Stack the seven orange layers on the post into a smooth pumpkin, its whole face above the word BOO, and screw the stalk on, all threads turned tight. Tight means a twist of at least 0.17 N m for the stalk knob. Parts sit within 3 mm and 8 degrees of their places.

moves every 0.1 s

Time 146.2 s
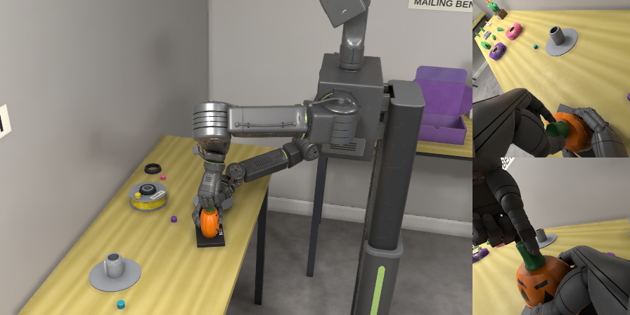C527 R484735595510547413401500488052t513506605i518571605m504571605r489569602l477566592e569701667 L483718594512595528538469587010t513477604i513447605m506463560r492466554l482467548e489627542

L501500500500502500500m500500497r500500498l501500498
L502500501500508500500i501507498m500500497r500500498
L501500501500518500500t500491498i501508498r500500498l501500498e500494501
L501500502500531500500i501509498m500500497r500500498l500500498
L500500502500545500500t500490497i502510497r500500498l500500498
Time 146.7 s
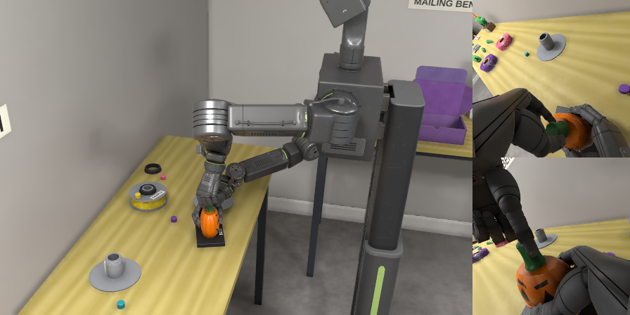C527 R484735595510547413401500488052t513506605i518571605m504571605r489569602l477566592e569701667 L484718594518595525555469578009t514476604i513446605m506463556r492466551l483467546e489625542

L500500503500559500500t500489497i502512496m500500498r500500498l500500498
L500500503501571500500t500488497i503514496m500500498r500500498e502500477
L500500503501578500500t500487496i502515495r500499498l500499498e504513465
L501500504501581501500m500499498e506519460
L502500503501582501500e507515464
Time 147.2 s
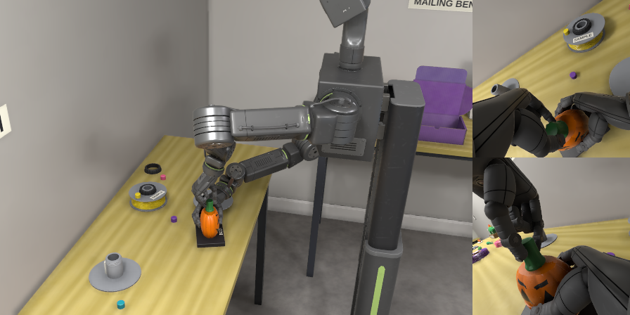C527 R484735595510547413401500488052t513506605i518571605m504571605r489569602l477566592e569701667 L484718595532595500595468500009t514476604i513446605m506462553r492465548l482466543e491626533

Rt499534493i498480497r501495500 L502499503501582501500i502514496r500499499l500499499e506509472
L503499503501582501500e506506477
L504500502501582501500e504503484
L504500501501582500500e502503492
L504500501501582500500t499488497r499499499
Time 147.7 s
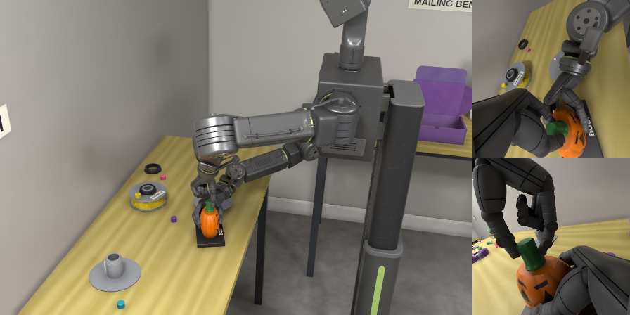C527 R484735595510547413401500488052t513506605i517571605m504571605r490569602l477566592e569701667 L484718595514595471543468416009t514475604i512445605m506462553r492464547l482465543e493628525

L503500500501582500500
L503500500501582500500
L504500499501582500500
L504500498501582499500
L503500498501582499500e497514516
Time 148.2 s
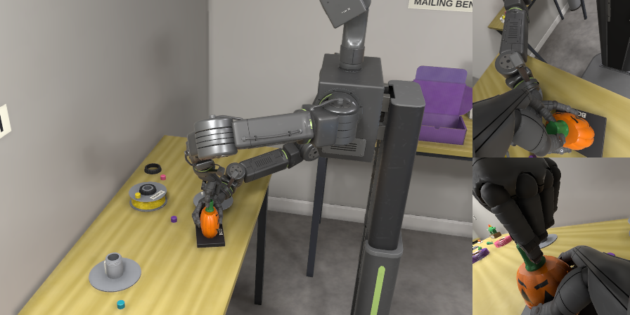C527 R484735594510547413401500488052t513506605i517571605m504571605r490569602l477566592e569701667 L484718595481595474445468423009t514475604i512445605m506462553r491464547l482465542e492631528

L503500497500582499500
L502500497500583499500t498489496
L502500497500583499500e496501526
L501500497499583499500e496495528
L499500497499582500500i503516495
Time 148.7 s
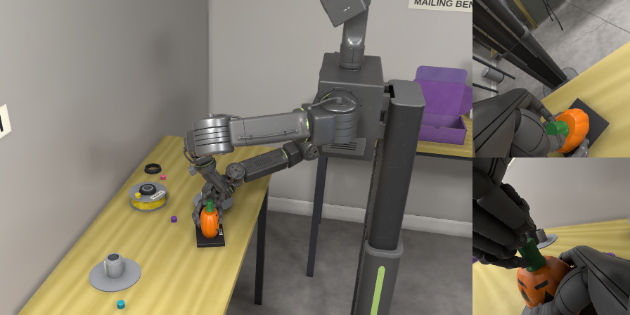C527 R484735594510547413401500488052t513506605i517571605m504571605r490569602l477566592e569700667 L484718594469595505406469514009t514476604i513446605m506462552r491464547l482465542e490633535

L499500497499582500500e497491524
L498500497499580500500e497482526
L498500498499572500500
L498499499499562501500e499483520
L499499500499548501500t498487496i502514495
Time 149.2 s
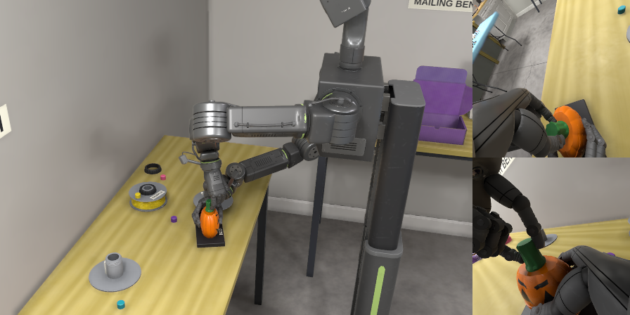C527 R484735595510547413401500488052t513506605i517571605m504571605r490569602l477566592e569700667 L484718594487595528459469586009t513476604i513447605m506462552r491464547l482465542e489628544

L499499500500534501500
L500500500500520500500
L501500501500510500500
hold
hold
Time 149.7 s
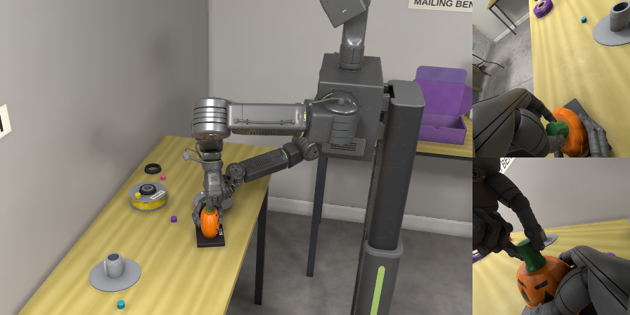C527 R484735595510547413401500488052t513506605i517571605m504571605r490569602l477566592e569701667 L484718594494595530480469593009t513476604i514447605m506462552r491464547l482465542e489626545

hold
Lt499488497i501512496
Lt500495499i501506499
Lt500501500i501500500
Lt500501500i500499500
Lt500502500i500499500
Lt500502500i500498500
Lt499502500i500498500
L501499500
Lt500501500i500499500
L501499500500495500500
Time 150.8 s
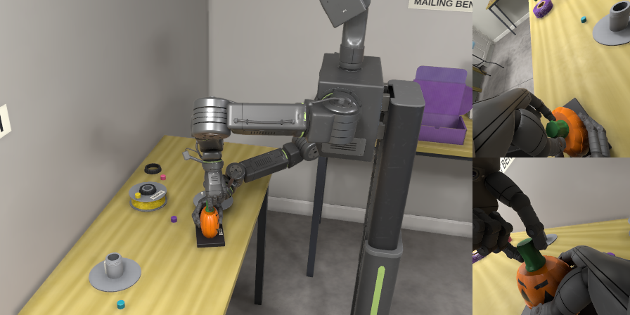C527 R484735595510547412401500488052t513506605i517571605m504571605r490569602l477566592e569701667 L484718594494595530480469593015t513480604i514442605m506462552r491464547l482465542e489626545

Ri501480497m499490498 L501499500500488500500i500499500m500501502r500500501l500500501
L502500500500475500500i499499500m500501505r501503503l500502504
L502500501500462500500t500501500i499499500r500501504l500501503e501505499
L503500501500447500500i499499500m500500505r500502504l501501505
L503499502500435500500m499500505r500500505
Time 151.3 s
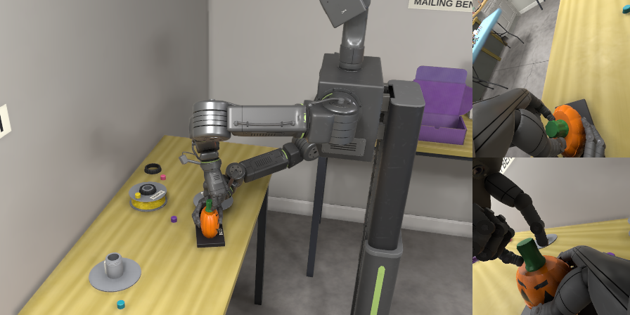C527 R484735595510547412401500488052t513506605i519571605m503571605r490569602l477566592e569701667 L484719594481595525443469576016t513481604i513441605m506463558r491466551l482467547e489627544

L503499502500426500500l501501503e500508487
L503499503500421500500r500500503l500501502
L502500503500419499500m500500502l500500501e501503483
L501499504500418499500r500500501l500500501
L500499504500418499500
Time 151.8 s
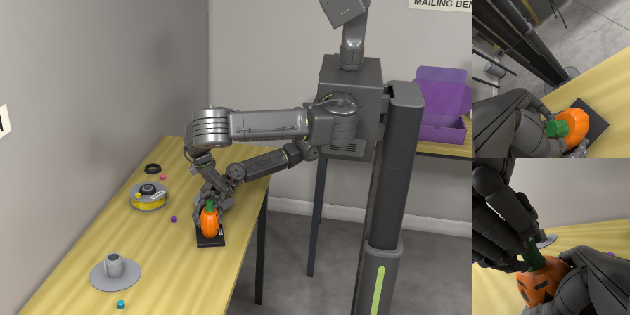C527 R484735595510547412401500488052t513506605i519571605m503571605r490569602l477566592e569701667 L484719595469595496406469488016t513481604i513441605m505464562r492466555l482467550e490629538

L500499504500418499500
L499499503500418500500
Re499499499 L499499502501418500500e505499475
Re499498499 L498499502501418500500e505501476
L499499501501418499500e507509474
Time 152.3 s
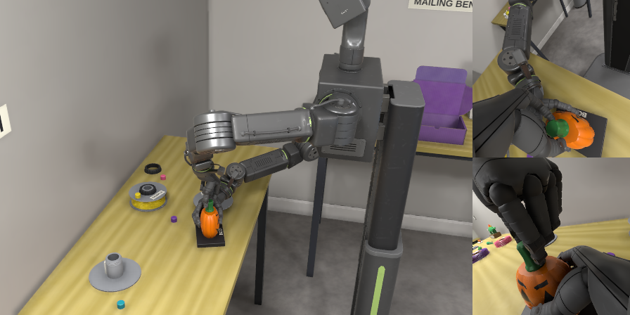C527 R484735595510547412401500488052t513506605i519571605m503571605r490569602l477566592e569701667 L484719595489595470468468411016t513481604i513441605m505464562r492466555l482467550e491628529

L498499501501418499500
L498499501501418500500
L498500500501418500500e504513488
L497499500501417501500
L497499499501417501500
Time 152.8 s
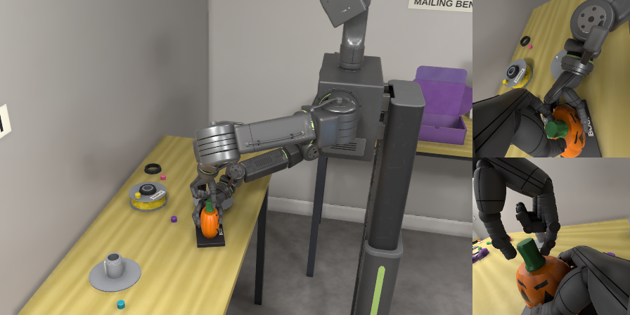C527 R484735595510547413401500488052t513506605i519571605m503571605r490569602l477566592e569700667 L484719595522595476564467430016t513481604i513441605m505464562r492466555l482467550e493632523

L497499498501417501500e500518506
L498499497500417501500e497512514
L500499497500417501500e493498526
L501500497499417501500e489481538
Ri498480497m501490498 L502500497499418501500e489473544
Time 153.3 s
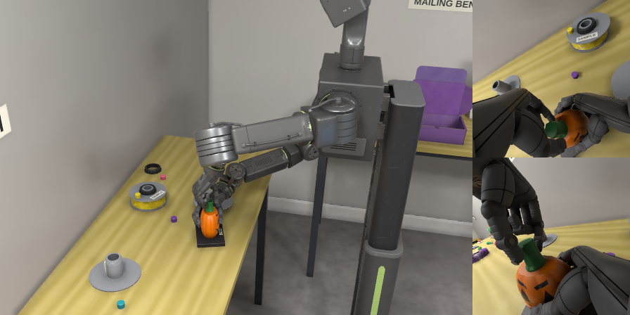C527 R484735595510547413401500488052t513506605i519571605m503571605r490569602l477566592e569700667 L484718595531595509591468525016t513481604i513441605m505464562r492466555l482467550e492635528

L502500496498423501500e491474542
L502499497498432501500e494481534
L502499497498445500500e496487526
L502499498499458500500e498488521
L502499499499473500500
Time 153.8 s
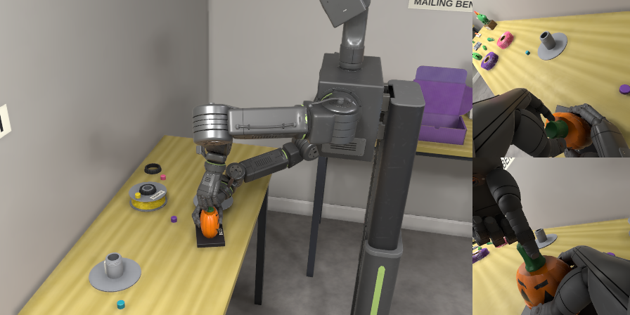C527 R484735595510547413401500488052t513506605i518571605m504571605r490569602l477566592e569700667 L484719594515595527545469584016t513481604i513441605m505464562r492466555l482467550e490628540

hold
hold
L501499499500498500500
hold
hold
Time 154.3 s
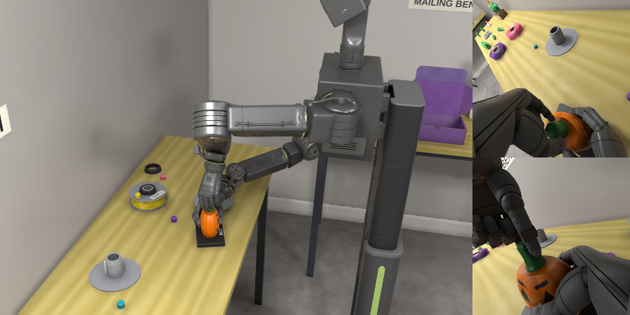C527 R484735595510547412401500488052t513506605i518571605m504571605r490569602l477566592e569700667 L484718594512595528538469587016t513481604i513441605m505464562r492466555l482467550e489627542

Li500501500
Lt500496500i500505500
hold
Li500506500
Lt500497501i500501500
Lt500499500i500503499
Lt500494498i501509497m500500499r500500499l500500499
Lt501488496i502514495m500500497r500500497l501500498
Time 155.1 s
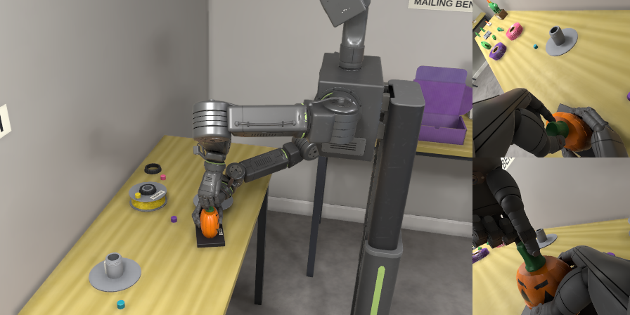C527 R484735595510547412401500488052t513506605i518571605m504571605r490569602l477566592e569700667 L484718594512595528538469587010t513477604i513445605m505463562r492466555l482467550e489626542

Lt501486496i502516495
L501500501500505500500m500500497l501500498
L501500501500513500500i502514496m500500497r500500498l500500498
L500500501500525500500r500500498e500492498
L500500501500538500500m500500497r500500498l500500498
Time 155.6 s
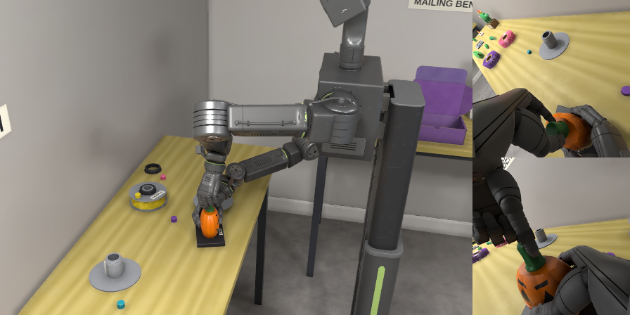C527 R484735595510547413401500488052t513506605i518571605m504571605r490569602l477566592e569700667 L484718594516595526551469581009t514476604i513446605m505463557r492466551l482467546e489626542

L500500502500552500500
L500500503500565500500m500500497r500500498l501499498e501497481
Re500502500 L500500503501575500500e503510468
L500500503501580500500e504516461
L501500503501581500500t499488496m500499498r500499498l500499499e507515462
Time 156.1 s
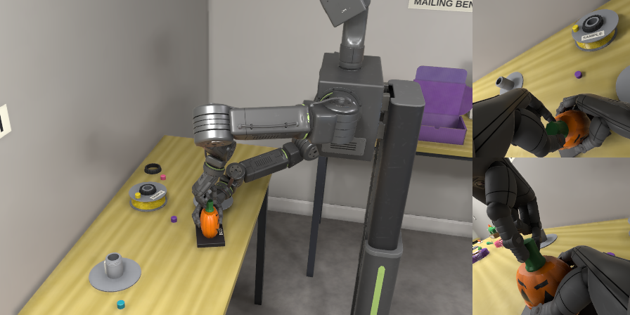C527 R484735595510547413401500488052t513506605i518571605m504570605r490569602l477566592e569700667 L484719595531595503594468510009t514476604i513446605m505463554r492466549l483466544e490626535

L502499503501582501500e507513467
L503500503501582501500e506508474
L503500503501582501500e505504480
L504500502501582500500r499499499l499499499e503504488
L504499501501582500500e501500496
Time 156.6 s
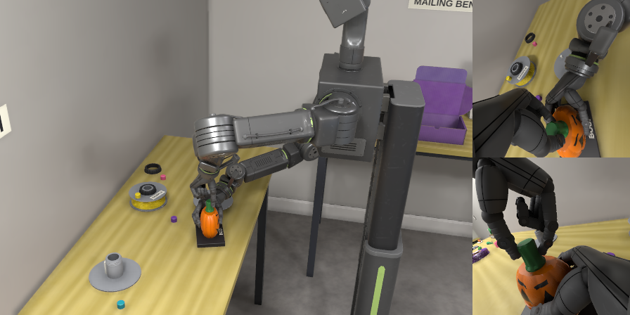C527 R484735595510547413401500488052t513506605i518571605m504570605r490569602l477566592e569701667 L484719595517595473552468421009t514476604i513446605m505462553r492465547l482465543e493629525

L504500500501582500500
L503499500501582500500
L503500499501582500500
L504500499501582499500
L504500498501582499500e497514515
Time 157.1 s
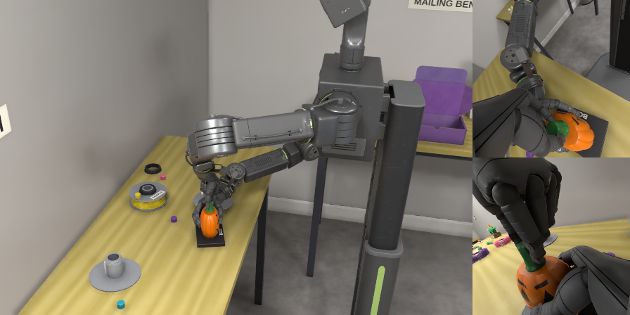C527 R484735595510547413401500488052t513506605i518571605m504571605r490569602l477566592e569701667 L484719595484595472454468417009t514475604i513445605m505462553r491464547l481465543e492630527

L503499497501582499500e496511520
L503500497500582499500
L502500496500582499500e496504525
L501500496499583499500t497488496i503515495r500499500e496499527
L500500496499583500500e496494528
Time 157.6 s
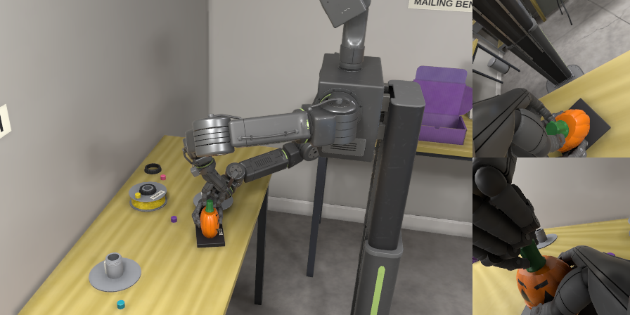C527 R484735595510547413401500488052t513506605i518571605m504571605r490569602l477566592e569701667 L484719594469595502405469503009t514476604i513446605m505462553r491464547l481465543e490633535

L499500497499582500500e497492525
L498499497499582500500
L498499498499576500500e497483523
L498499499499568500500e499480520
L499499499499554501500
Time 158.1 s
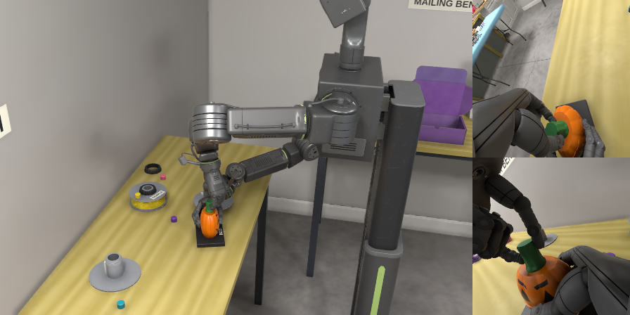C527 R484735595510547413401500488052t513506605i518571605m504570605r490569602l477566592e569701667 L484719594485595527453469583009t512476604i514446605m505462553r491464547l481465543e489628543

L500500500499541501500
L500500500500527501500
L501499500500515500500
Lt500487496
Rr499495499 L501499500
